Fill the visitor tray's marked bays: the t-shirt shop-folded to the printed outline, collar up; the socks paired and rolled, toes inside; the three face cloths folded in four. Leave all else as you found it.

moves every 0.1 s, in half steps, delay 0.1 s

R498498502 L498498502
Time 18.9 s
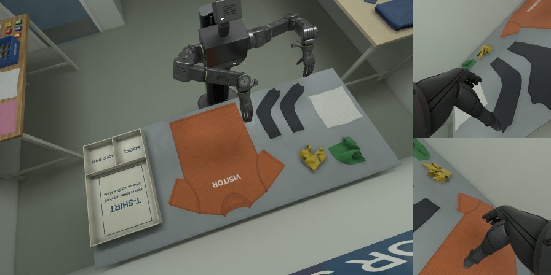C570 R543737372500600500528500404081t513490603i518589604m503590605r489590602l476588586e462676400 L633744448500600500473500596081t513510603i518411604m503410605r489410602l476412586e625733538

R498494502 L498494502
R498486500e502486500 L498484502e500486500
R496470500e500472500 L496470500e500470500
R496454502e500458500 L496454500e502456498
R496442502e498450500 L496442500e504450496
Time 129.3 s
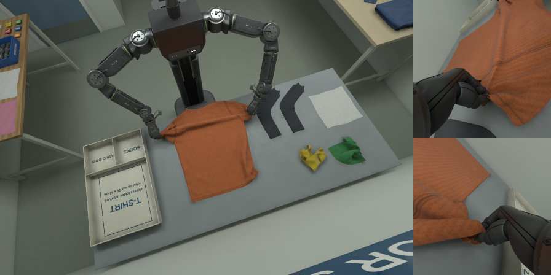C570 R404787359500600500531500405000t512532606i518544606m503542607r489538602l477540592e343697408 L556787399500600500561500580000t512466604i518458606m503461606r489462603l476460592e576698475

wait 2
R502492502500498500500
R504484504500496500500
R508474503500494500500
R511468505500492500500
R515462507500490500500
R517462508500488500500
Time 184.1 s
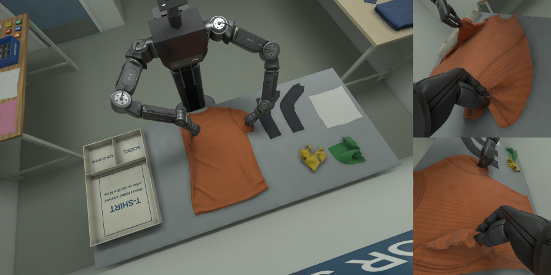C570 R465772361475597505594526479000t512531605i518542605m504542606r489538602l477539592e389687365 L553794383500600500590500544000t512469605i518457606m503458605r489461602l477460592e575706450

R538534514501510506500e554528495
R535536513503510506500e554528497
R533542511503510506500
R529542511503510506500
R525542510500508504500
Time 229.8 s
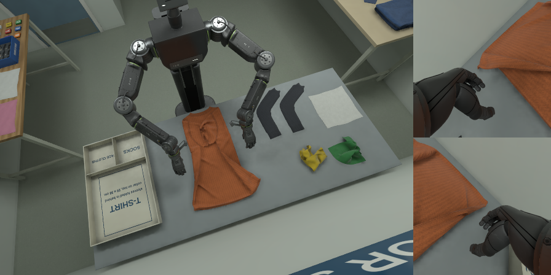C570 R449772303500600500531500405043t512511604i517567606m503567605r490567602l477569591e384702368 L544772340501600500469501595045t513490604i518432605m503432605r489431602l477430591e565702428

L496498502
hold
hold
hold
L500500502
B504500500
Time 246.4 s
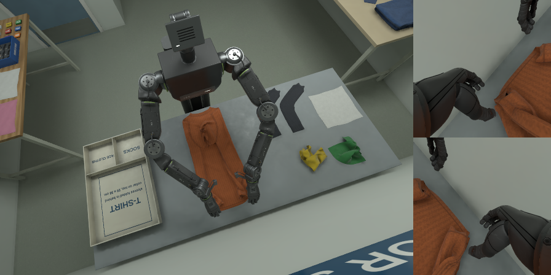C570 R497779248504600493551492414052t512507604i517572605m503571606r489572602l477574592e426709314 L543779263501600492491508599051t512493604i518429605m503429605r489428602l477427592e561704356

R518530498502498502500 L491530489504504500500
R512530499502498502500 L491530493
R506534499 L493534495502502500500
R504538500 L496538496
R504538500 L496540498
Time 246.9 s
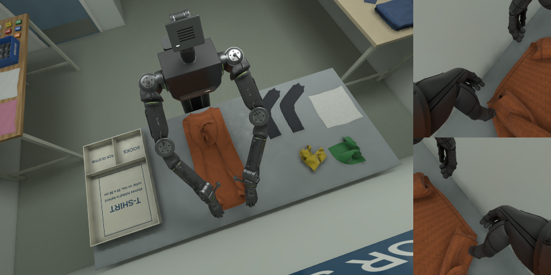C570 R500787246503600496553495415052t512507604i517572605m503571606r489572602l477574592e437713317 L541786260500600495493505600051t512493604i518429605m503429605r489428602l477427592e552710352

R502538502 L496538500
R502530502 L496532502
R499526508e581518544 L499524506
R495518513e562510534 L499514508
Re532506519
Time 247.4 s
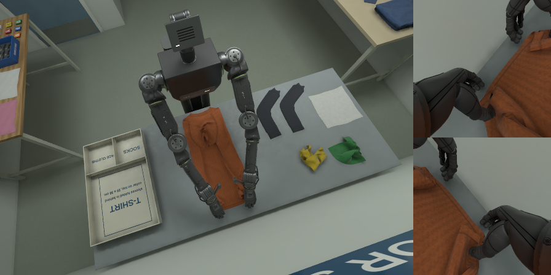C570 R501793245503600496553495415053t512506604i517572605m503571606r489572602l477574592e451719324 L541793259500600495493505600052t512493604i518429605m503429605r489428602l477427592e540717351

hold
Rt503497501
Rt504496501 Lt501503500
Rt504495501 Lt501504500
R497506506504500502500t504494501e485504493 L498502504504500500500t501504501
R495502509508500503500e479500488 L499498506510500501500
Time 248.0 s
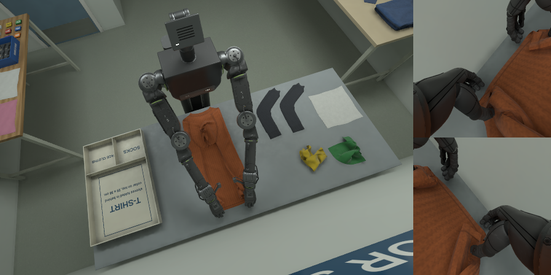C570 R501793247502600496553496415049t511510604i517572605m503571606r489572602l477574592e456718326 L541794259501600495493505600050t512491604i518429605m503429605r489428602l477427592e538718351

R495500509506500503500t505493501e479498488 L499496506t502504501
Rt504494500e487500493 Lt502504500e500496498
Rt503495500 Le506496501
Le510498501
Le510498501
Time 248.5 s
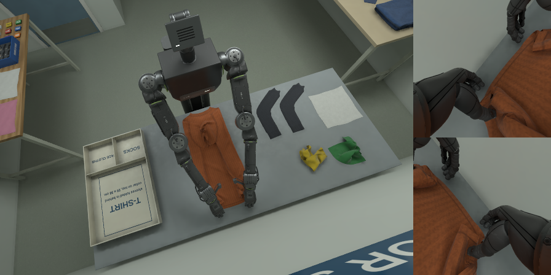C570 R501793247500600501553501415053t514506605i517572605m503571606r489572602l477574592e453718324 L541794259500600500493500600053t513494605i518429605m503429605r489428602l477427592e536717350

Rt501499500 Le510498501
Rt500499500 Lt499500500e510498501
Rt500500499 Le510498501
Lt500499500e510498501
Rt499501500 Lt500499500e510498501
Rt499501500 Le510498501
Rt499502500 Lt500499500e510498501
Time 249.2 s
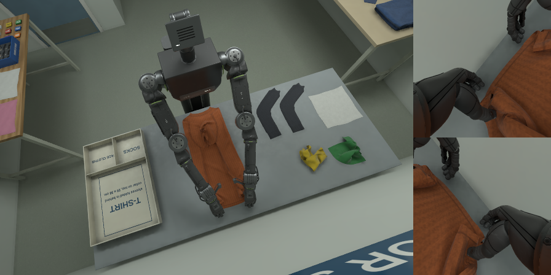C570 R501794247500600500553500415054t514505604i517572605m503571606r489572602l477574592e452718324 L541793260500600500493500600053t513494605i518429605m503429605r489428602l477427592e536717351

Rt499502500 Lt499498500e510498501
Rt498502500 L499498506e510498501
Rt498503501
L499498506
hold
Rt499504500
Lt500499500
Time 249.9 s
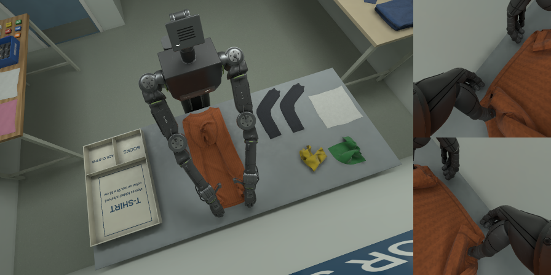C570 R501793247500600500553500415054t513505605i517572605m503571606r489572602l477574592e451718324 L541793260500600500493500600052t513493605i518429605m503429605r489428602l477427592e537717351

R496498502 L498496504
R498486502t499503500 L497486506
R495480509e441480468 L495478513
R491474515 L498472516t500499500
R488476521t500500499 L496472520
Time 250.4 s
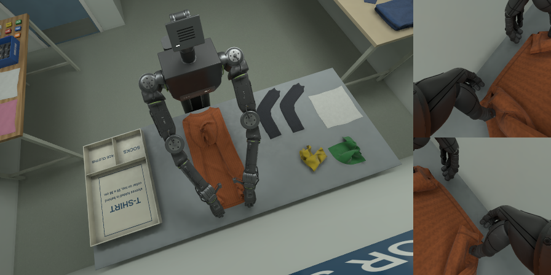C570 R501791247500600500553500415050t512509605i517572605m503571606r489572602l477574592e448717322 L540792260500600500493500600051t513493605i518429605m503429605r489428602l477427592e542715351

R490480519t500499500 L496478517t500501500
Rt501498500 Lt500501500
hold
hold
hold
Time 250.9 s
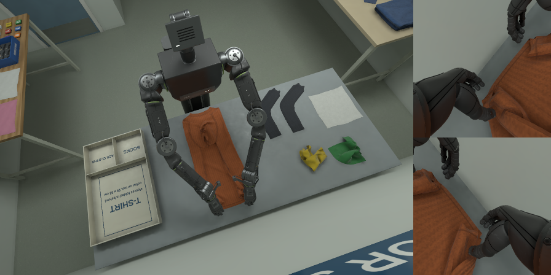C570 R500789249500600500553500415052t513507605i517572605m503571606r489572602l477574592e439713317 L540789262500600499493501600052t512493605i518429605m503429605r489428602l477427592e550711352

hold
hold
R497496506 L499496508
R497496506 L499496508
hold
hold
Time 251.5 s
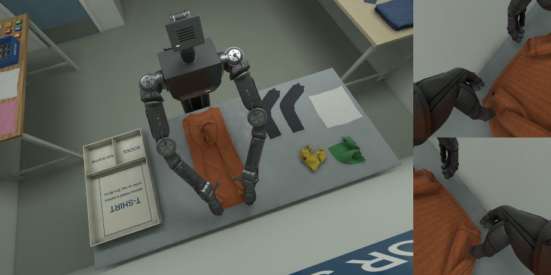C570 R500789249500600500553500415052t513507605i517572605m503571606r489572602l477574592e438712317 L540788262500600500493500600052t512493605i518429605m503429605r489428602l477427592e550711352

hold
L498496504
R498496504e500504500 Le500498496
Re495506494 Le506500495
Re489510491 L499496506e512504499
R498494504e485514489 Le518510500
Re483516490 Le518514500
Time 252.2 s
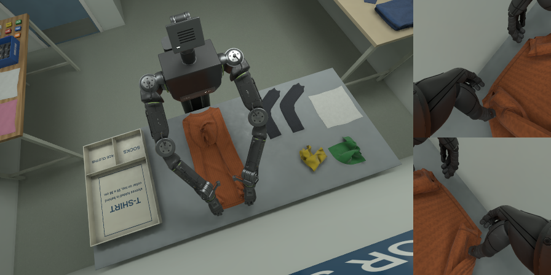C570 R500789249500600500553500415052t513507605i517572605m503571606r489572602l477574592e437713316 L540788262500600499493501600052t512493605i518429605m503429605r489428602l477427592e552710352

Re483518490 Le518516500
Re485518489 Le516518500
Re487520491 Le516518500
R498498504e489520491 Le514520501
Re489522493 Le512520501
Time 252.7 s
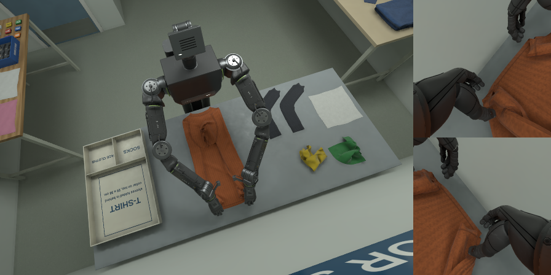C570 R500788249500600500553500415052t513507605i517572605m503571606r489572602l477574592e432716313 L540788262500600500493500600052t512493605i518429605m503429605r489428602l477427592e557713352

Re491522493 L498500504e510520501
Re496518496 Le506516499
R498500502e500514498 Le502514498
hold
R498500504
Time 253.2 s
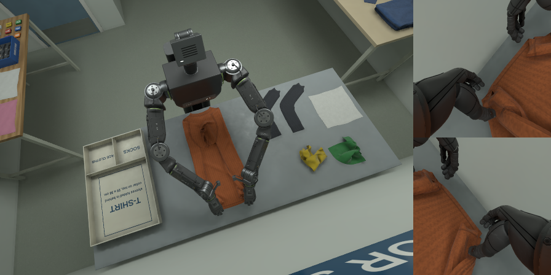C570 R500788250500600500553500415052t513507605i517572605m503571606r489572602l477574592e429719312 L540788262500600499493501600052t512493605i518429605m503429605r489428602l477427592e560716353

hold
hold
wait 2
R500500500502500502500 L500500500504500500500
R502500496506500503500 L502502498508500499500
R503504494509500507500 L501506494512498501500
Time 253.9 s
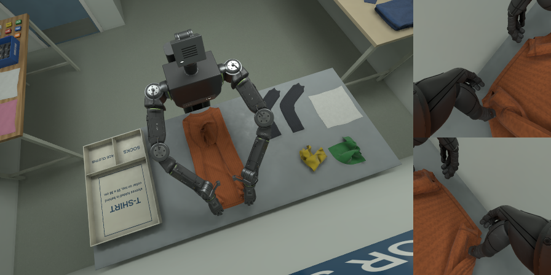C570 R500789250500600500553500415052t513507605i517572605m503571606r489572602l477574592e429720312 L540788262500600500493500600052t512493605i518429605m503429605r489428602l477427592e560716353

R503510494513500509500 L499510494514498501500
R504516496513500509500 L500516496514500501500
R502520500513500507500 L500522500514500501500
R502522502 L498524502
R500522504 L498522504
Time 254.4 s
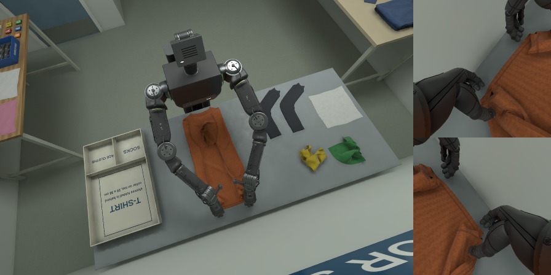C570 R500791248495600508553510416052t513507605i517572605m503571606r489572602l477574592e438722314 L540791261500600509493491599052t512493605i518429605m503429605r489428602l477427592e552720350

R498514504 L498514504
L498506504
Rm500501500
hold
hold
